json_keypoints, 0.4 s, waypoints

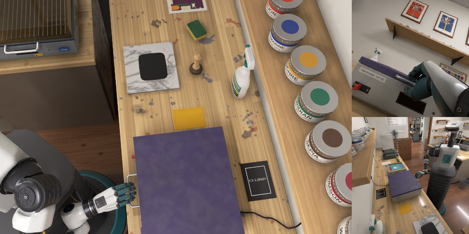R 213 -306 116, 79 -35 -49, 37 -37 86, 18, tips 15 30 124, 21 63 125, 4 63 126, -12 63 122, -27 65 109. Camera 53 -596 1439, 34 23 -91, 60 -80 3
{"arm": {"points": [117.9, -263.5, 175.1, 206.3, -299.0, 99.7, 220.3, -312.9, 132.1], "thumb": [15.3, 30.0, 124.2], "index": [21.0, 63.1, 125.3], "middle": [4.1, 62.8, 125.5], "ring": [-12.5, 63.1, 121.9], "little": [-27.3, 64.9, 109.4]}}

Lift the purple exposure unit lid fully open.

{"arm": {"points": [119.7, -264.1, 177.8, 209.3, -302.1, 106.4, 219.2, -312.0, 129.0], "thumb": [15.4, 35.8, 123.9], "index": [21.0, 56.4, 125.1], "middle": [4.1, 56.6, 125.5], "ring": [-12.5, 54.7, 121.9], "little": [-27.4, 57.7, 109.4]}}
